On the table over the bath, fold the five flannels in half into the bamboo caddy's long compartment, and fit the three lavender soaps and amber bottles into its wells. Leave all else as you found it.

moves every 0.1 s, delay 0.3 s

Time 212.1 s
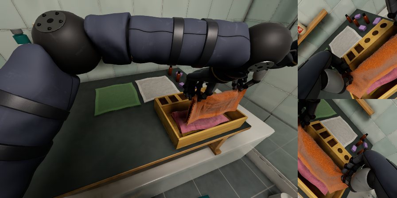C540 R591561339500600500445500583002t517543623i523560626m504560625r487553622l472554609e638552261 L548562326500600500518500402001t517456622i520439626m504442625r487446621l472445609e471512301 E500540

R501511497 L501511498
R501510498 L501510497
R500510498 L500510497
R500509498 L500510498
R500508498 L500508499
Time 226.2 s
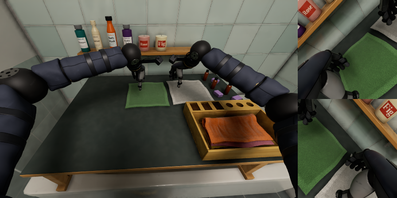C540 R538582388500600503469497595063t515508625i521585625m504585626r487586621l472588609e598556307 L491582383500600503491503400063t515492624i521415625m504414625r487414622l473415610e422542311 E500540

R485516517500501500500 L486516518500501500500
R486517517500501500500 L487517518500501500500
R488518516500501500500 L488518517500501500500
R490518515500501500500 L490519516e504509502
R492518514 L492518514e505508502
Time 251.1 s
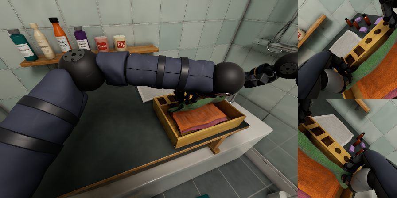C540 R586578350496599510449490586000t518544622i524560626m504559625r487553622l472555609e638558260 L543576335496599510513511401000t516453621i521439626m503441625r487446622l472443609e467529310 E500540

R502508493498500499500 L502508492498500500500
R502508493 L502509493498500499500
R502508494498500499500 L502509493498500499500
R502508494 L502509493
R502508494499500500500 L502509493498500500500
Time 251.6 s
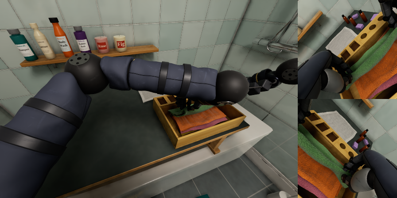C540 R587582346497600507449492586000t518544622i524560626m504559625r487553622l472555609e639558255 L544580330497600507513508401000t516453621i521439626m503441625r487446622l472443609e469531310 E500540

R502508494498500500500 L502509494498500499500
R501508494 L502509494
R501509495499500499500 L502510494499500500500
R502509495499500499500 L502510494498500500500
R502509495498500499500 L502510495
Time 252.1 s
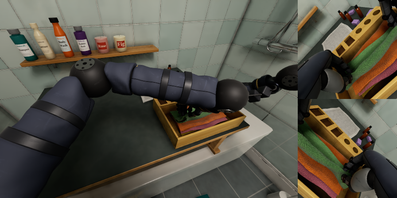C540 R589587343498600504449495586000t518544622i524560626m504559625r487553622l472555609e640558252 L546585326499600504514504401000t516453621i521439626m503441625r487446622l472443609e470534311 E500540

R501509496 L501510496499500499500
R500509496499500500500 L501510496499500499500
R501508497499500500500 L500509497e501502500
R501507497 L500508497499500500500e501501500
R501505498499500499500 L500506498
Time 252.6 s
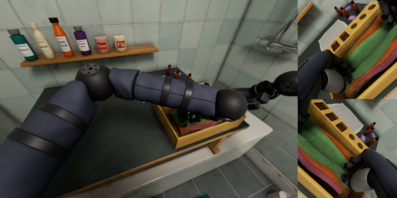C540 R590592340499600502449498586000t518544622i523560626m504559625r487553622l472555609e641558250 L547591323500600502514502401000t516453621i521439626m503441625r487446622l472443609e471538311 E500540

R500503499 L500504499499500500500
R500502500 L500502500
L500501500
R500500500
hold
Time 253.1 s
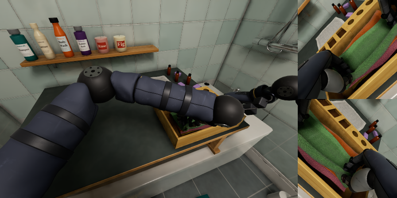C540 R590595339500600500449500586000t518544622i523560626m504559625r487553622l472555609e641558249 L547595322500600500514500401000t516453621i521439626m503441625r487446622l472443609e471539311 E500540

Lt502482491i499517494m501507497
Rt500517492i497484494m500493497r500501500l500501500 Lt501487494i499514495m501506498
R500499499t498502499i497493497m500498499r500505500l500505500 L500499500t501490496i500513496m501505498
R500498499499500500500t497491502i498499499m500501500r500507500l500506500 L500499500499500499500t500495498i500510497m500504499r500498500l500499500
R500498499t498488502i499501499m500503500r500507500l500507500 L500499499t499506502i500504499m500499500r500494500l500495500
R500499499t498487502i499503500m500504500r500506500l500506500 L500499499t498514503i499499500m500497500r500492500l500493500
Rt499492501i500504500m500504500 Lt498514503l500494500
R500499499i500504500m500504500r500504500l500504500 L500498500t499514501i500494500m500495500r500494500l500493500
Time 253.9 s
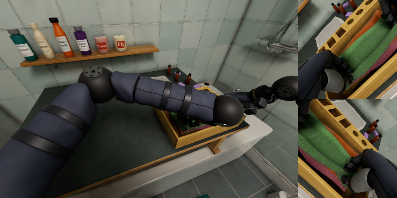C540 R590594339500600499449500586006t516538623i521559625m504559625r487559622l472560609e641558250 L547595322500600499514499401000t517455622i521439626m504441625r487445622l472443609e471539312 E500540

R500499499499499499500t500498500i500504500m500503500r500504500l500504500 L500498500499500500500t500505500i500497500m500497500r500497500l500497500
R500498499t500497500i500505500m500504500r500505500l500505500 Lt500505500i500495500m500495500r500494500l500494500
Ri500503500 Lm500496500
hold
L500499499
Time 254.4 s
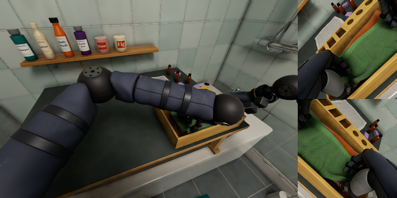C540 R590594338501600498448502586022t515528625i521565625m504565625r487566622l472568609e641558250 L547594322500600499514498401021t515472624i521435626m504436625r487435622l472433609e471539312 E500540

hold
hold
hold
R500499498 L500500499
R501498497t501499500i500501500m500501500l500501500 L500499498t500501500i500499500m500499500
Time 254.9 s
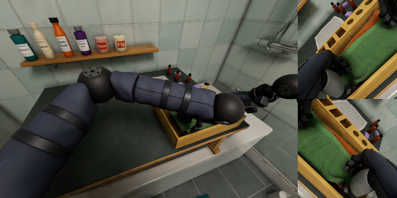C540 R590594338501600498448502586027t514526625i521567625m504568625r487569622l472570609e641558250 L547594322500600498514498401027t515474625i521432626m504432625r487431622l472429609e471539312 E500540

R501497496 L500497497
R501496496500501500500t500498500i500502500m500502500r500501500l500501500 L501495496t500501500i500498500m500499500r500499500l500499500
R501493496i500501500m500501500 L501493496t500502500i500499500
R501491496t500498500i500502500m500502500r500502500l500502500 L501492496t501504500i500498500m500498500r500498500l500498500
R501490497 L500490498t501505500
R501490498t500497500i500503500m500503500r500504500l500504500 L500489499t501505500i500497500m500497500r500497500l500496500
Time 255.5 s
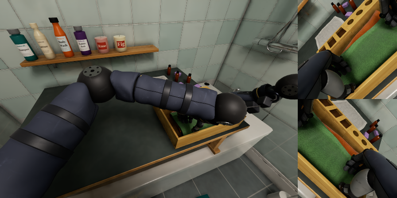C540 R591592336501600498449502586030t515525625i521569625m504569625r487569622l472571609e641557248 L548592320501600498514498401027t515473624i521431626m504431625r487431622l472429609e472538311 E500540

R500487500 L500487501t500503500e500484496
R500485501501500501500t500496500i500503500m500503500r500503500l500503500 L499485502t500503500i500496500m500496500r500496500l500496500e499477494
R499483501i500503500m500503500r500503500l500503500 L499483502501500500500e498481495
R499483501501500500500t500497500i500503500m500503500 L498483503t500503500i500497500m500497500r500496500l501497500
R498484505501500500500t500496500i500504500m500504500r500504500l500504500 L497484506501500501500t500503500i500497500m500497500r500496500l501497500
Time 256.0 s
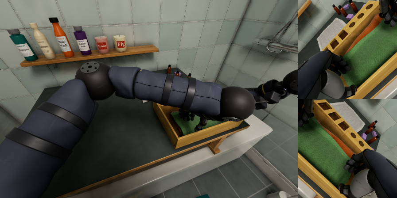C540 R591586335501600499449501586036t515521625i521572625m504572625r487573622l472575609e641556248 L548586320501600498514498401037t515480624i521428626m504428625r487427622l472425609e472531309 E500540

R497485507501500500500 L496485508501500501500t500503500i500497500m500497500l500497500e496486496
R496484510t500495500i500504500m500504500r500504500l500504500 L495484511501500500500t500504500i500496500m500496500r500496500l500496500e494485496
R495484513501500501500 L494484513502500500500
R494484517501501501500t500495500i500505500m500504500r500505500l500504500 L492485517t500505500i500496500m500495500r500496500l500496500
R493485519501501500500i500503500r500503500e494497522 L490485520501501500500m500497500
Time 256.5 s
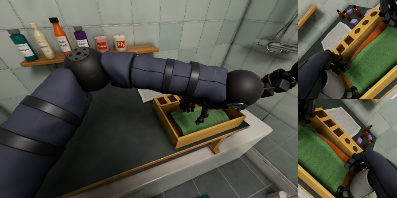C540 R590577338500600501449499586047t515516625i521578625m504578625r487578622l472580609e640556253 L547577323500600500513500401046t515484624i521422626m504422625r487422622l473420609e469524308 E500540

R492487519t500496500i500504500m500504500r500504500l500504500e493497521 L490486519t500504500i500496500m500496500r500496500l500496500
R493488517501501500500i500503500m500504500r500503500 L491488517501501500500t500503500i500497500l500497500
R495491513t501497500i500503500l500502500 L493492514t500503500i500497500m500497500r500497500
R497494509501500500500 L495495510l500499500
R498497505t500499500 L498497505
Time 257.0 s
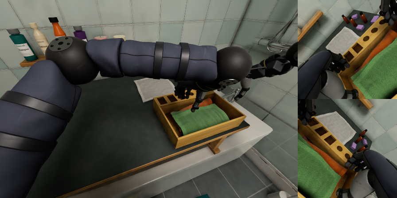C540 R587569347499600502450498587059t514510625i521583625m504583625r487584622l472587609e636556265 L542569333500600502512502401058t515490624i521417626m504416625r487416622l472413609e464522308 E500540

hold
hold
hold
R495500501500501500500 L494500502500501501500
R490500503500502500500 L489500505
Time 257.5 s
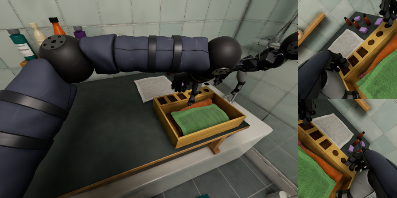C540 R586567351499600503450497587063t515508625i521585625m504585625r487585622l472588609e635556268 L540567337500600503512503401062t515492624i521415626m504414625r487414622l472412609e462521308 E500540

R482500505500503500500 L482500509500502500500
R477500506500503500500 L476500512500504500500
R472500507500504500500 L471500514500505500500
R469500508500505500500 L468499515500505500500e464501502
R468499508500505500500 L467499516500505500500e463501500
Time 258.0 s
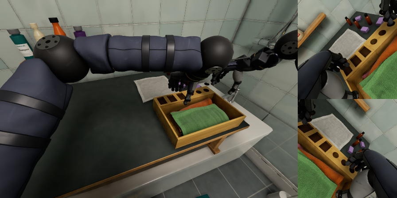C540 R580567353499600503453497588063t515508625i521585625m504585625r487585622l472588609e632556273 L534567339499600503509503400062t515492624i521415626m504414625r487414622l472412609e454522310 E500540

R468499508500505500500 L466499516500505500500e464504499
R468500508500505500500 L466500516500505500500e465506498
R468500509500505500500 L467500516500505500500e466505496
R468500508501505500500 L467500516500505500500
R468500508501505500500 L467500516500505500500
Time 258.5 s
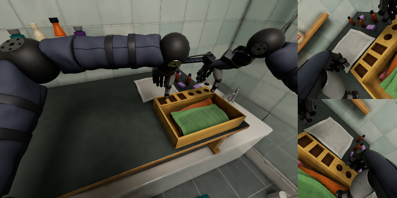C540 R563567357499600503462497592063t515508625i521585625m504585625r487585622l472588609e625555285 L517567348499600503499503400062t515492624i521415626m504414625r487414622l472412609e435524310 E500540

R469500508500505500500 L467499516500504500500
R469500508500505500500 L467499516500504500500
R468500508500505500500 L467500516500505500500
R469500508500505500500 L468500516500505500500
R471500508500504500500e478493516 L470499514500504500500e479505491
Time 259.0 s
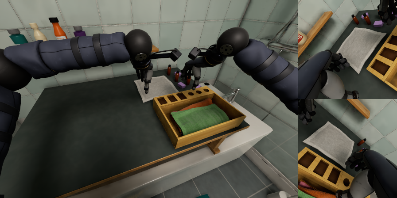C540 R546567362500600503471497596063t515508625i521585625m504585625r487585622l472588609e613553297 L499567357499600504490503401062t515492624i521415626m504414625r487414622l472412609e418528307 E500540

R476499506500504500500 L474499512500504500500e482503491
R482499504 L481499509501503500500
R488500503501502500500 L488500506500502500500
R494500502 L494500503
hold
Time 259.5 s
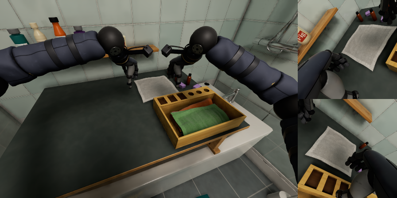C540 R531567366500600503479497598063t515508625i521585625m504585625r487585622l472588609e601550305 L483566365500600504482504402062t515492624i521415626m504414625r487414622l472412609e406532302 E500540

hold
hold
hold
hold
B500500504
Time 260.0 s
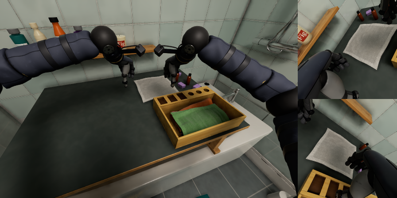C540 R528567366500600504480496598063t515508625i521585625m504585625r487585622l472588609e600550306 L480567366500600503481503402062t515492624i521415626m504414625r487414622l472412609e405532302 E500540

B500500511
B500500520
B500500528
R498500500 L498500500 B500500535
B500500542
B500500549
